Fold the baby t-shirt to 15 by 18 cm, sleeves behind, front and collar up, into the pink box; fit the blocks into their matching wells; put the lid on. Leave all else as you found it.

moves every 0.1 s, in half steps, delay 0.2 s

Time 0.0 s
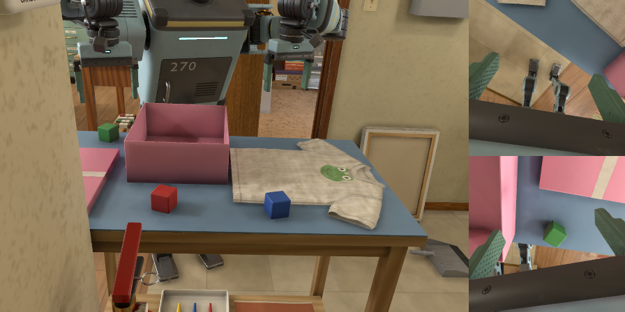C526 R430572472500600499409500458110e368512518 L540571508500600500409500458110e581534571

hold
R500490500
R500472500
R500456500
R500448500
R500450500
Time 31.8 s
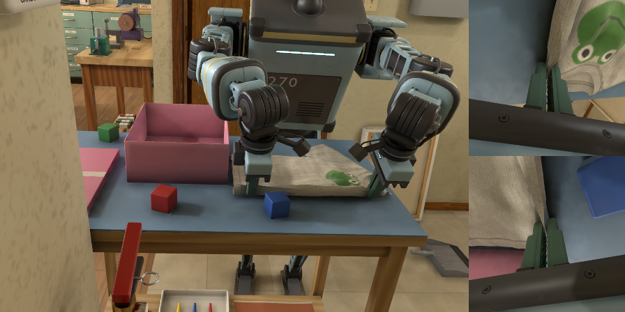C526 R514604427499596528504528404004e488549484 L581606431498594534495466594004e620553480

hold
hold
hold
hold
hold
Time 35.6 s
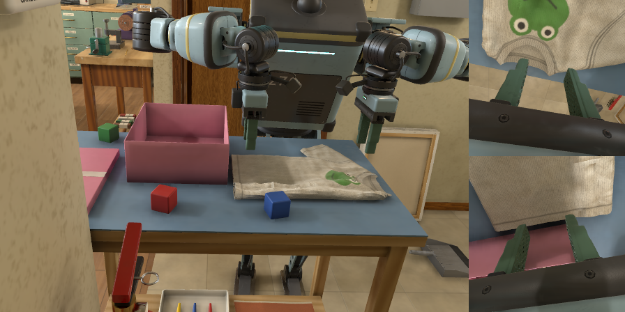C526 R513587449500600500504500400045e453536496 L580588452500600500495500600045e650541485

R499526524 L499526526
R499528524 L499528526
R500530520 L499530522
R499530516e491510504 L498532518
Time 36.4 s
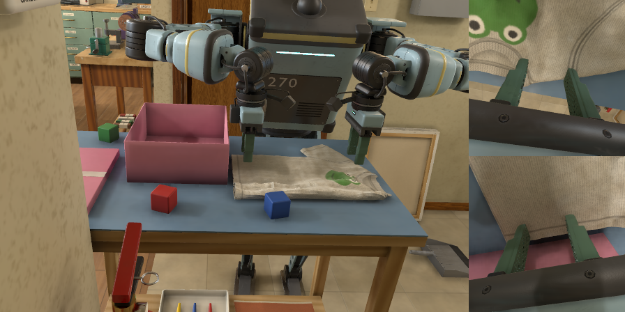C526 R513598457500600500504500400045e448541498 L579600462500600501495499600045e653548486

R499526504 L499526506
R500520502 L499520504
R502510500 L500512502
R502504500
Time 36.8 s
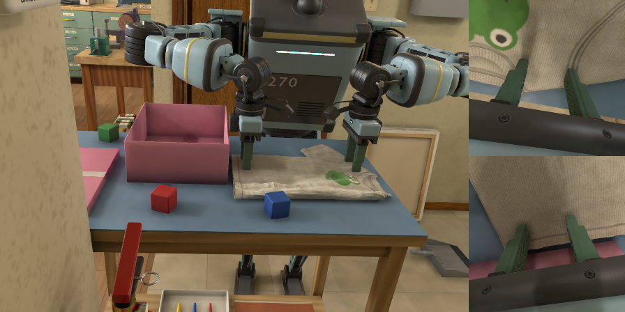C526 R513605459500600500504500400045e447544498 L579606464500600500495500600045e654551487

hold
hold
R500502500 L500502500
R500504500
L500502498
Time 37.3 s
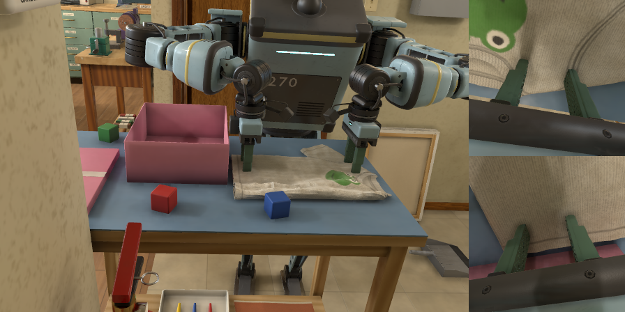C526 R513606459500600500504500400045e447545498 L579607464500600500495500600045e654552487

L500502498
hold
hold
R500502500 L500502500
R500504500 L500504500
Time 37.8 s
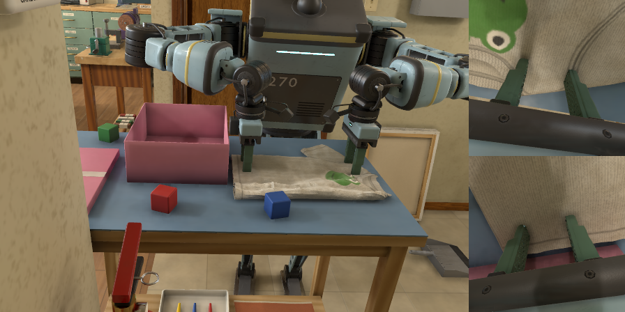C526 R513606459500600500504500400045e447545498 L579607464500600500495500600045e654552487

hold
L500504500
hold
hold
R500504500
R500506500
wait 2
R498504498500500500493 L500504498500500500492
R499504496500500500490 L501504496500500500490
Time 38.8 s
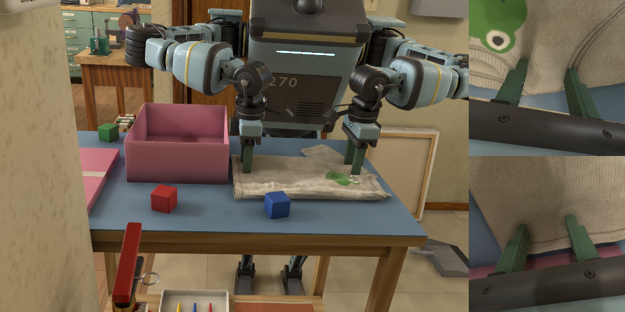C526 R513607459500600500504500400045e447545498 L579608464500600500495500600045e654552487

R499504494 L501504494
R502504492502500500492 L502504492500500500492
R502504492 L500504492
R499504494500500500497 L499504494500500500497
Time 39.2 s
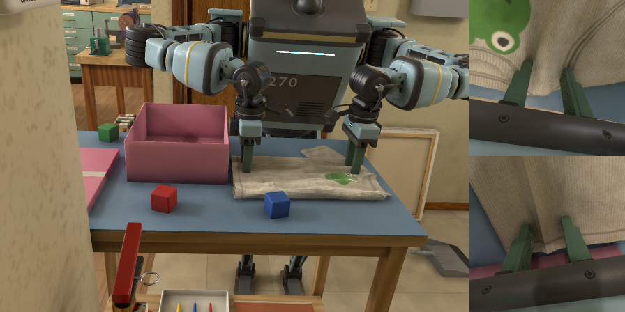C526 R513607458500600499504499400035e448545498 L579608463499600500495500600035e654552487

R499504494 L502502492
R500504492500500500494 L502504492500500498493
R500504492 L502504492
R499504494500500500495 L499502494500500500496
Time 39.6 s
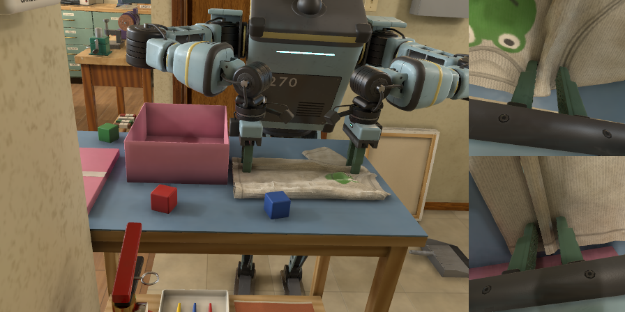C526 R513607457500600500504500400024e448545498 L579608462499600500495500600024e653552486

R500504492 L500504492
R500504492500500500495 L502504492500500500496
R500504492 L502502492
R499504494500500500495 L501504494500500500495
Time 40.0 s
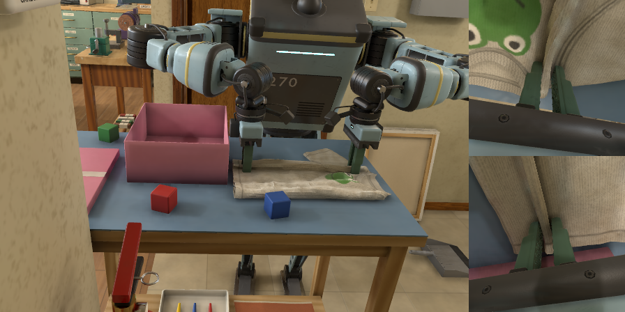C526 R513607456500600500504500400014e449545497 L579608461500600500495500600014e653552486

R500504492 L500504492500500500495
R500504492 L500504492
hold
hold
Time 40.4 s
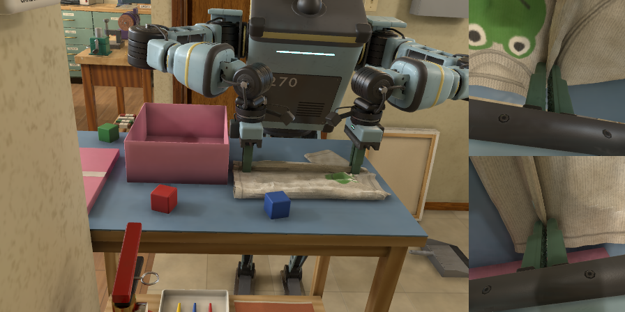C526 R513607454500600500504500400004e450546497 L580608460500600500495500600005e653552486

L500504498500498500490
hold
hold
R501500496 L501496496
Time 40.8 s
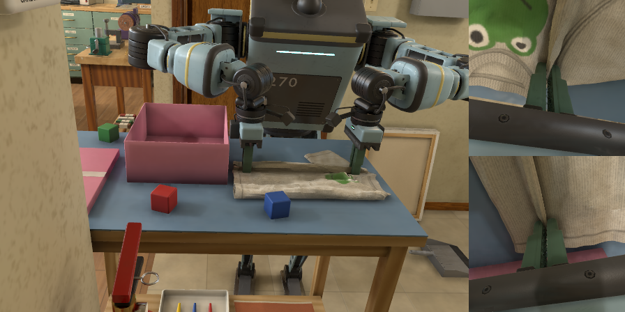C526 R513607454500600500504500400004e450546497 L579608459500600500495500600004e652552486

R501494496 L501486494
R499488496 L501480494
R499486496 L501476494
R499484496 L500474490
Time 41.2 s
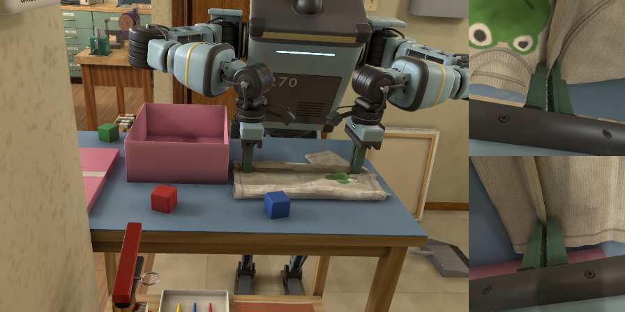C526 R513606454500600500504500400003e450545497 L580606458500600500494500600004e652552486

R501484494 L501472486
R502484490e507484497 L502472482
R502482488 L500472480
R503482486 L501470478
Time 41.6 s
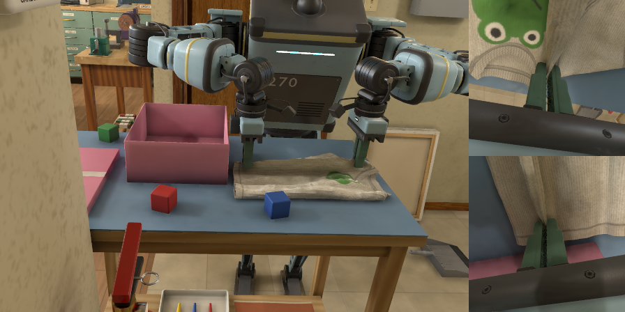C526 R513603452500600500504500400003e450544496 L580601456500600500494500600004e652549486

R503482486 L501470476
R503482486 L501468474
R503482486 L501468474e490476498
R503482484 L501468474
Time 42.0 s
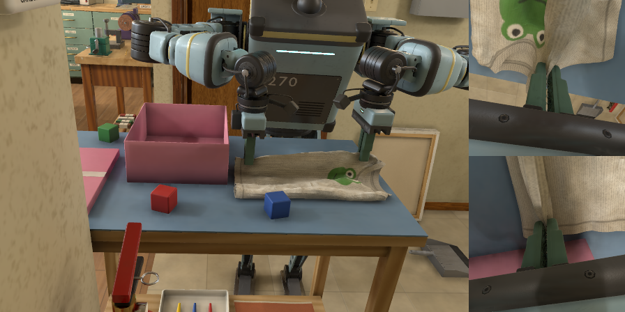C526 R514599450500600500504500400003e452541496 L580594451500600500494500600004e650546485

R501482484 L501470474
R501484484 L502472472
R503484484 L502474472
R503484484 L502476472
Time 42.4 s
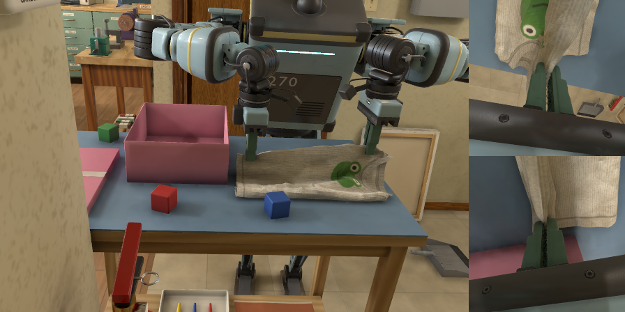C526 R514595446500600500504500400003e454540494 L580587445500600500494500600004e647541484

R503486484 L502478472
R503488484 L502480472
R503488486 L501484474
R503488486 L501486476
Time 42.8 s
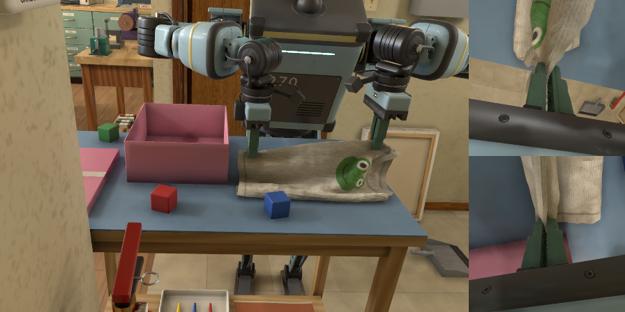C526 R515591443500600500504500400003e457538493 L581582439500600500494500600004e643539483

R500490488 L503486478
R502492490 L502488480
R502494490 L501490484
L500494490
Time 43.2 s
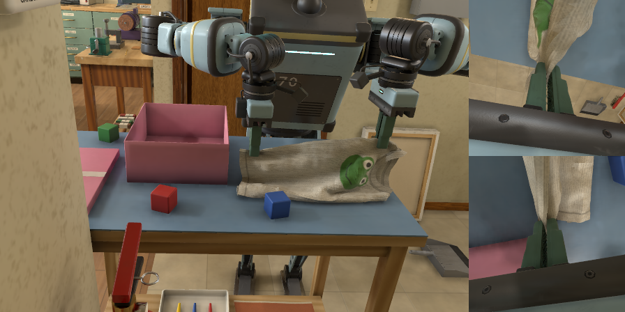C526 R515589440500600500504500400003e459537492 L581579434500600500494500600004e639537483

hold
hold
hold
hold
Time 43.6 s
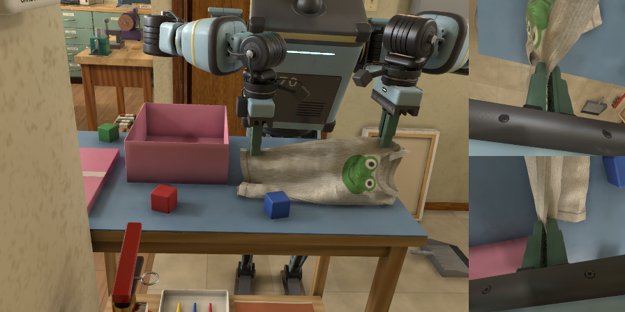C526 R516588439500600500504500400003e460537492 L581577431500600500494500600004e638537482

hold
hold
hold
hold
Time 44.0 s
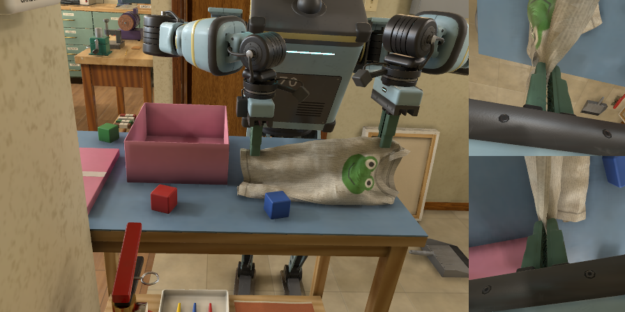C526 R516588439500600500504500400003e460537492 L581577431500600500494500600004e638537482

R500500500498500500500 L501500506
R500500502496500499500 L500500512498500500500
R500500502496500499500 L499502516
R499500504496500501500 L499502516498500500500
R499502504494500501500 L501504516498500500500
R499502504494500501500 L500504518496500501500
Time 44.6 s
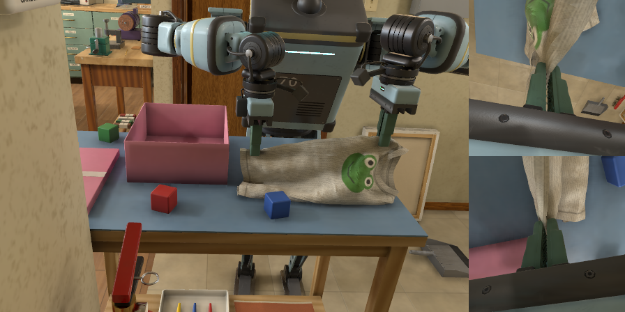C526 R516588439501600498504498400003e459537492 L581577434500600499494501600004e640537483

R499502504494500499500 L500508518494500501500
R499504504492500498500 L498510518494502499500e517496506
R499504506492500500500 L499516516494500499500
R499504506492500500500e486492507 L499518516492500500500
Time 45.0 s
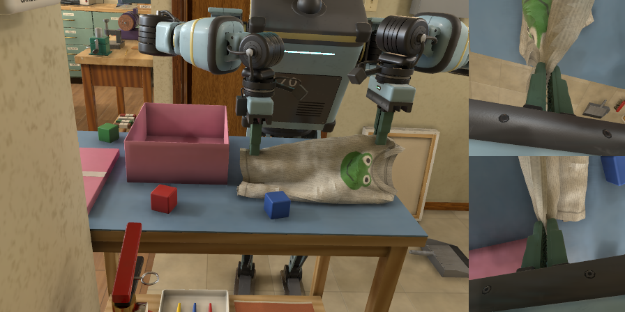C526 R515588440501600493504493400003e457537493 L581578437500600495495505600004e643538484

R499504506492500498500 L500522518492500500500
R498508508492500498500 L500524518492500498500
R498510510492498500500 L498524518492500498500
R498512510492500500500 L498524518492500500500
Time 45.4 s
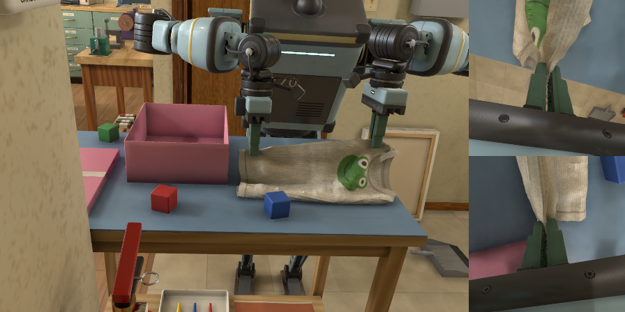C526 R515589441501599487504487401003e454537495 L581583441500599490495510599004e647539485

R498512510490500500500 L498522518490500500500
R498514510490500500500 L498522518490500500500
R498516512490500498500 L500524518490500500500
R498516512490500498500 L501524516490500500500
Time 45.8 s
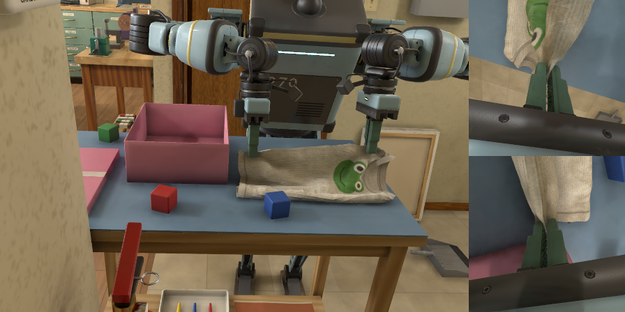C526 R515592443501598480504480402003e451538497 L580588445501598483495517598004e651541486

R498514510490500500500 L499522516490500500500
R498514512492500500500 L499522516490500498500
R500514512494500501500 L499522516490500498500
R498514512494500499500 L499522516490500500500
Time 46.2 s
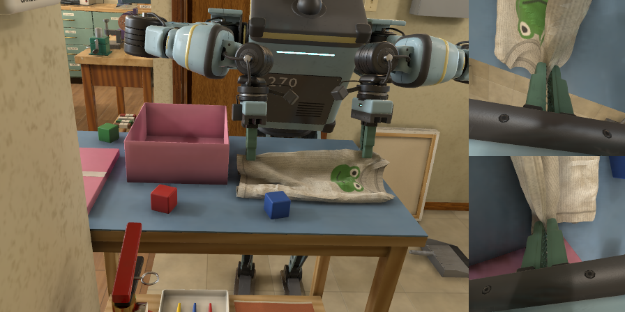C526 R514595445502596473504473404003e447539499 L580592449501597476495524597004e654543487

R497514514494500499500 L498522518492500500500
R497514514496500499500 L498520518494500501500e505500503
R498514512496500499500 L501520516496500499500e504502503
R498514512496500501500 L499518514496500499500
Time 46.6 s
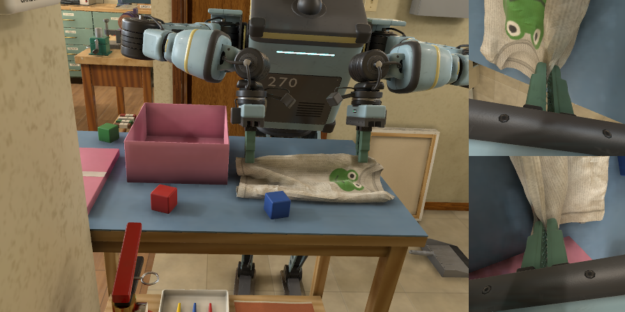C526 R514598448502595468504468405003e445541501 L580597453501595468495532595004e655546487

R500516512496500501500 L499520514496500499500
R500512512 L500516512
R498510510498500500500 L500514512498500500500
R498510510498500500500 L500512510496500499500
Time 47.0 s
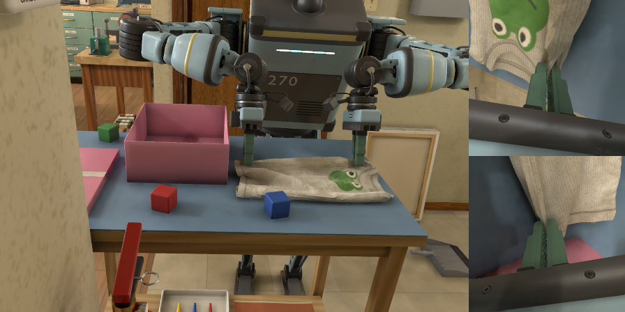C526 R513601451502594465504465406003e443542502 L580601456502594466495534594004e655547487

R498510508496500499500 L500512510
R498508508 L500510508
R499506504 L501506504
L500502502
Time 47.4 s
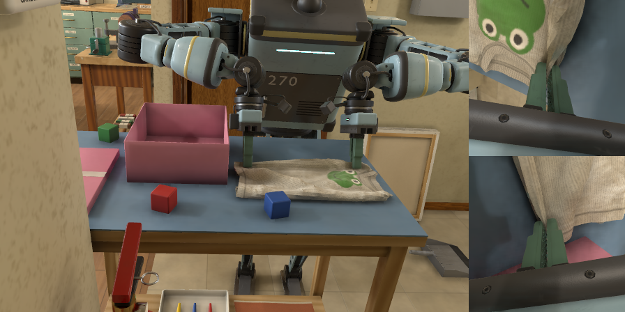C526 R513603453502593463504463407003e442543503 L580604458502593463495537593004e656549487

hold
hold
hold
R500498502500500500513 L500498500498500500512
R500496502500500500525 L500496502498500500524
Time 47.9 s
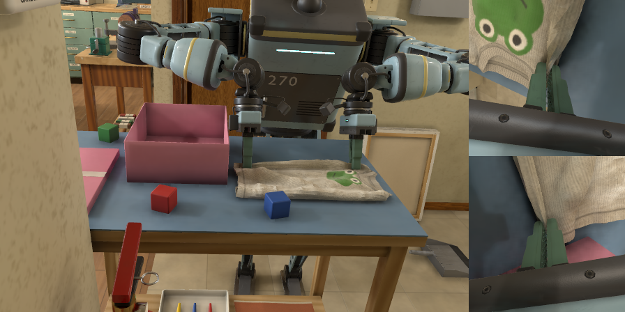C526 R513604453502593463504463407003e442544503 L580605459502593463495537593004e656549488

R499494504 L499496504
R499492504500500500508 L499494504502500500508
R499488504504500501500 L502490502504500501500
R500484502510500502500 L502484502508500502500
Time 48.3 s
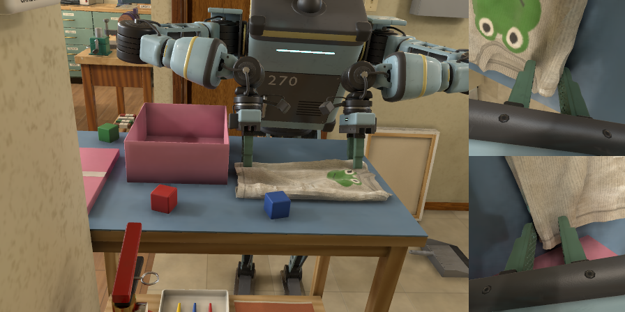C526 R513603454502593463504463407030e441544503 L579605460502593463495537593030e655549487

R500480502512500500500 L500482502512500500500
R500476502514500501505 L500480502512500500505
R499474504516500501500 L499478504514500501500
R501472504518500502500 L501476504516500501500
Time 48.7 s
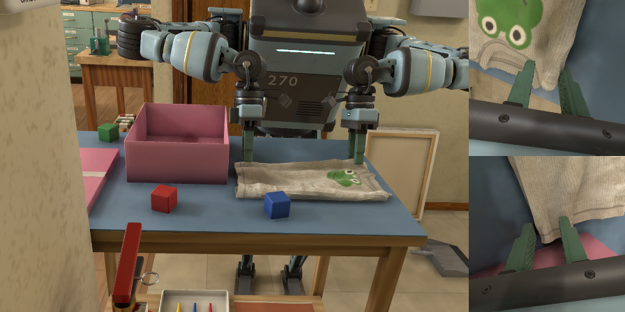C526 R513599455502595469504469405035e442542503 L580601461501595469495531595034e656547488

R500470502516506499500 L500474502516502501500
R500472502513512499504 L498472502515506499504
R502472502510516500500 L498472498513512499500
R504470503510518500500e513478495 L499472494510516500500e500494500
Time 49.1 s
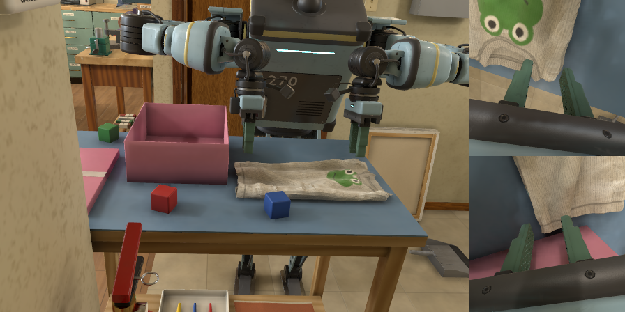C526 R513594455501598480502480402035e444539501 L580596461500598479496521598035e655545487

R505470503509520498500 L499472487510516500500e496480499
R506472501509520498504 L497472483509516498504e487480495
R506474501508520500500 L496472479509516498500e487486495
R506476501508520500500 L497474477508516500500
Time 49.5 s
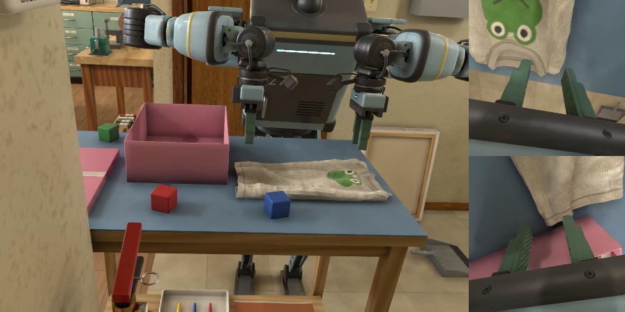C526 R514588456500599488489488401039e447535500 L579590460499599488506512599039e654542487

R508478502508518500500 L499474475508516500500
R510480502508516500500 L497478475508514500500
R510482502506516499500 L497480475506512499500
R508486502506514499503 L497482477506512499503
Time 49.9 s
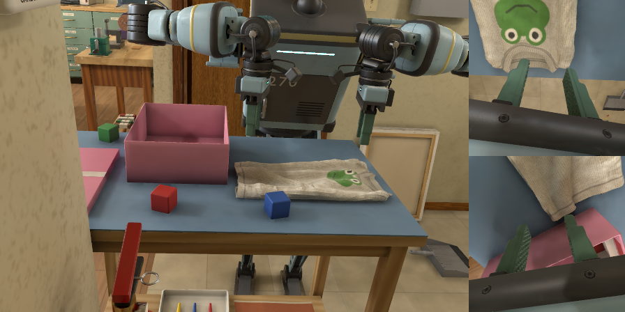C526 R515582457499600495473495404043e449532499 L579584454499600495520505598043e651539486

R506488501504512499500 L498484479506510499500
R506490501504510499500 L498488481504508499500
L498492489
R502498500 L501498496500502500500
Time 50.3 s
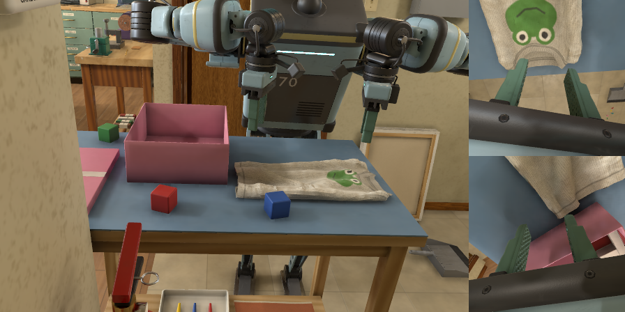C526 R517578457500600499463499407043e452531497 L578580449500600500528500596046e647538485

hold
L500500500
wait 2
R500500500500506500500 L501500494500506500500
R500502500498510500500 L500500488500512500500
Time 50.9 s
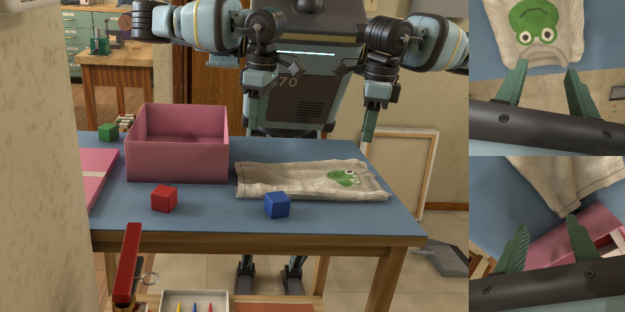C526 R518578457500600500462500407046e453531497 L578579448500600501529499596046e645538484

R500502498498514500500e500494502 L499502484500514500500
R502500498498516500503 L497502483502516500503
R504500499498516500500 L498500481502518500500
R504502501500518498500 L498500481502520502500
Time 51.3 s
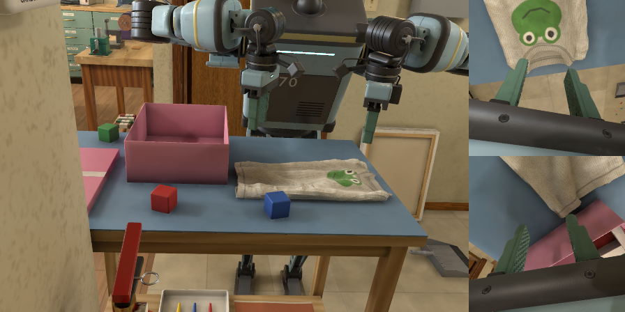C526 R518578457500600499456499410046e452530497 L578579446500600501536499593046e644538484

R504504501500520498500 L496502481502520502500
R504502499498520500500 L494504478500522500500
R506504499498522500500 L494504478500524500500
R508504500498524500503 L492504480502526500503e478496496
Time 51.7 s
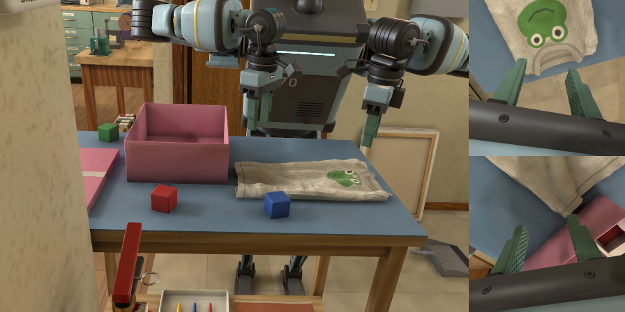C526 R518578457501600499445499416049e452530497 L578580442499600502548499588049e641539483

R511506498498524500500 L490506480502526500500e475494495
R513506499496524497500 L488506479502526502500
R513508499496524497500 L488506481502528502500
R515508499498526500500e511492496 L485508483502528500500
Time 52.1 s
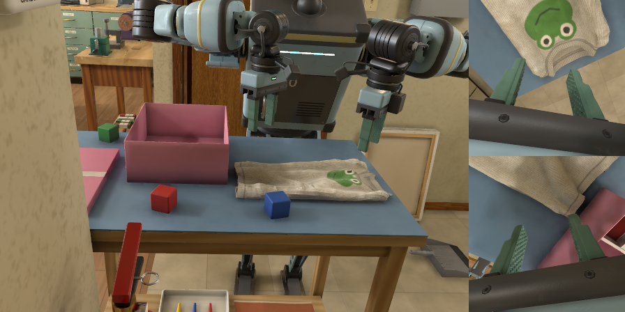C526 R520579457501600497430498428052e454530497 L576581437499600504565498576052e636538482

R516508499498526500500 L483508484502528500500
R518508500498526500500 L483510484502528502503
R519510498498526498503 L481510486502528502500
R519512498498526498500 L478510487502528502500
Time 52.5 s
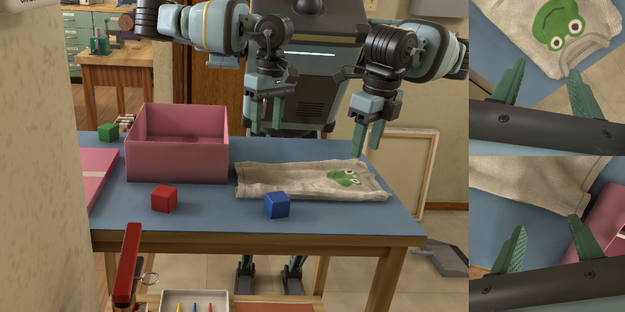C526 R524581456501600494418498443052e455529496 L572582433499600506580497560052e630539481

R518512500498526500500 L477510491502528500500
R520512500498524500500 L479512494500528500500
R521514498496524499500 L478512496500526502500
R523514499498522500500 L476514497502524502500
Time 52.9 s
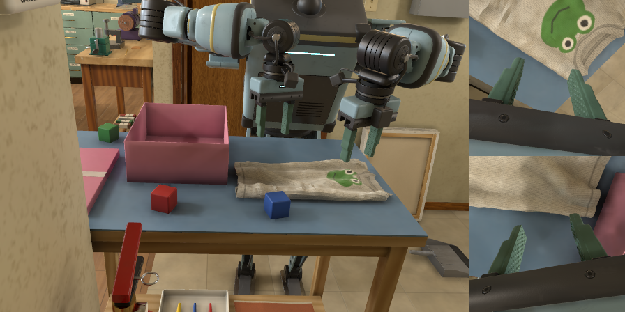C526 R528583456501600493408498461055e459529494 L568585431499600508591497541055e623541480

R526518501500520498500 L472518498502522500500
R531524500498518498500 L468522497500518500500
R533530499498516498500e527508487 L464528497500516502500
R537532500500514498500e531508486 L462534498500516502500
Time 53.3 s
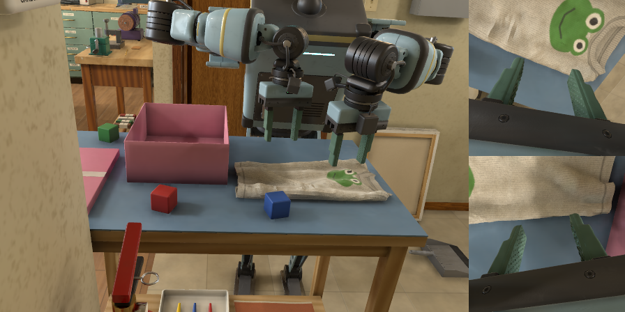C526 R532586456500600492403498476055e463530492 L563587430500600509597498525055e616542480

R536534501500512498500e533508487 L460536498500514502500
R536532501500512498500e533512487 L460534498500512502500
R533528501500512500500 L464530499500510500500
R529524500498510500500 L468526497498510500500
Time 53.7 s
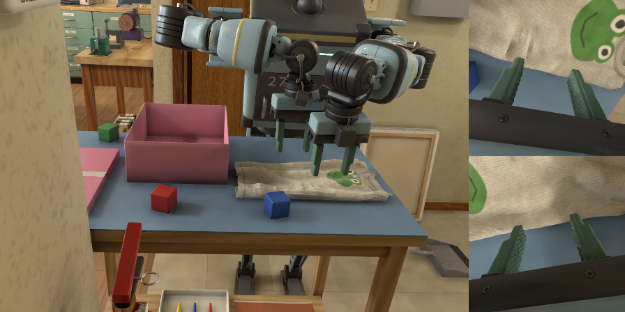C526 R541594456501600491401500488055e469532489 L554595429500600509599499512055e607545481

R516516501 L482516498
L494504499
hold
hold
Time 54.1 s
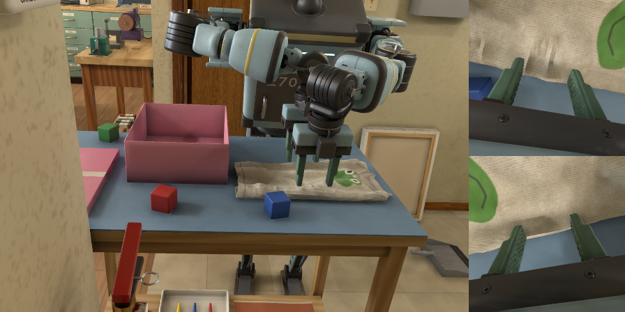C526 R546599456500600491400500495055e475535487 L548600429500600508600499505055e599548483

hold
R500506498 L500506500
R500514500 L500514500
R500522500 L500522500
R500522500 L500522500
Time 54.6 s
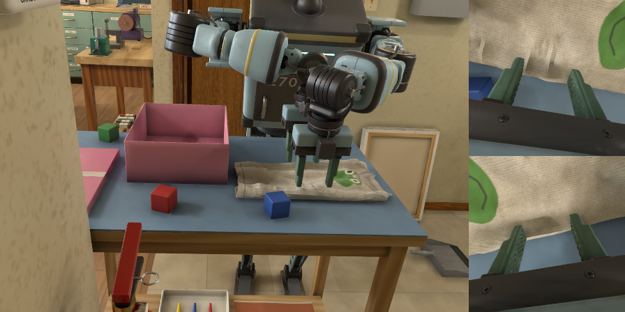C526 R546599456500600491400500495055e475535487 L548601429500600508600499505055e598548483

R500520500 L500520500
R500516500 L500516500
R500510500 L500510500
hold
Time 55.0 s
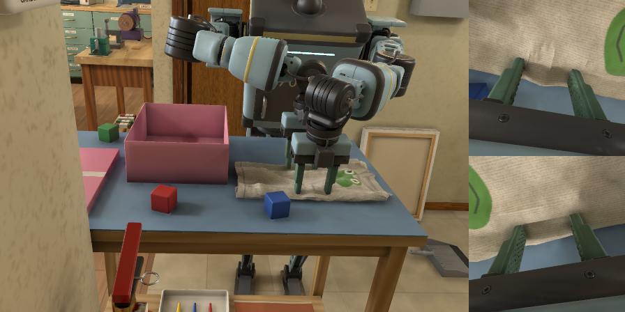C526 R546604456500600491400500495055e475538487 L548605429500600508600499505055e599551483

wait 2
R500502500 L500504500
R500504500
L500504500
hold
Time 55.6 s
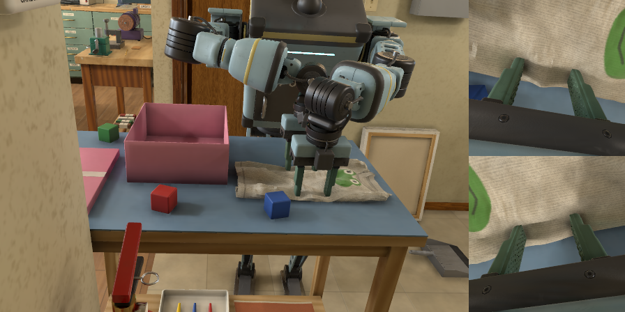C526 R546605456500600491400500495055e475538486 L548607429500600508600499505055e599551483

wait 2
R500502500
R500504500 L500502500
L500504500
R500504500
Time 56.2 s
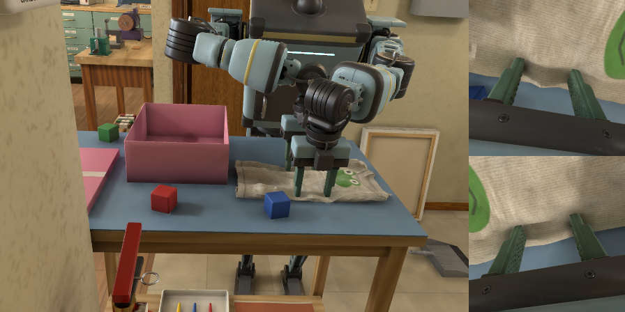C526 R546606456500600491400500495055e475539486 L548607429500600508600499505055e599552483

L500504498
hold
hold
hold
R500506500
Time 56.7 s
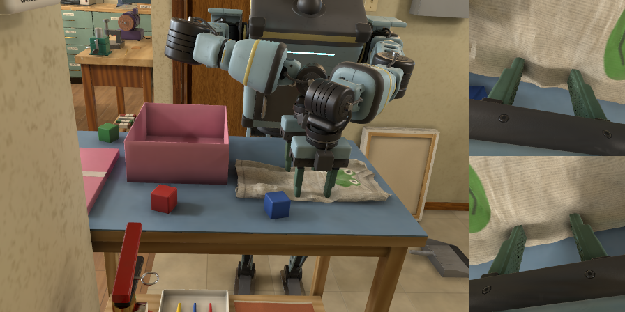C526 R546606456500600491400500495055e475539486 L548607429500600508600500505055e598552483

R500508500
hold
R500506500502500500500
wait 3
R502506500500500500493 L502504500500500500493
R504506501500500500490 L504504499500500500490
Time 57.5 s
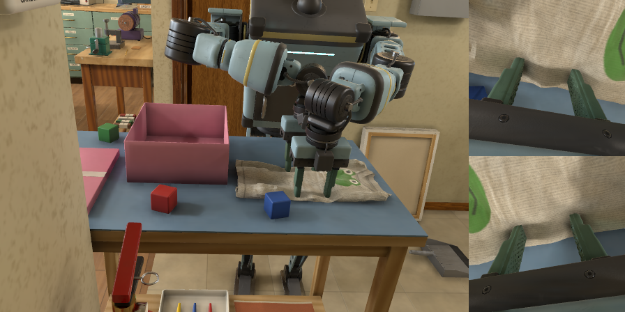C526 R546606456500600491400500495055e475539486 L548607429500600508600500505055e598552483

R506506501 L506504499
R506506499500500500493 L508504500500500500493
R506506499 L508504500
R506506499502500500495 L506504499502500500496
